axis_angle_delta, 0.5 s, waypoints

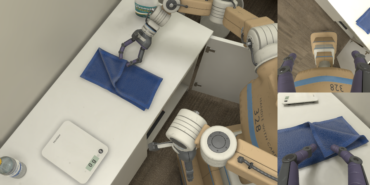R 457 -492 771, 72 41 -56, 48 -87 -3, 32, tips 0 -24 146, 0 24 147. L 361 -8 1111, -7 0 -100, 0 -100 0, 126, tips 0 75 146, 0 -74 147. Camera 490 146 1996, -5 -37 -93, -98 20 -3

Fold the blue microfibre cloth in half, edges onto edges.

right position: -0.1 -0.1 -1.3; rotation: 0.40 0.85 0.34 0.1; gripper: 3.2; thumb: 0.0 0.0 0.0; index: 0.0 0.0 0.0
left position: 0.0 0.0 0.0; rotation: -0.71 -0.70 -0.02 0.4
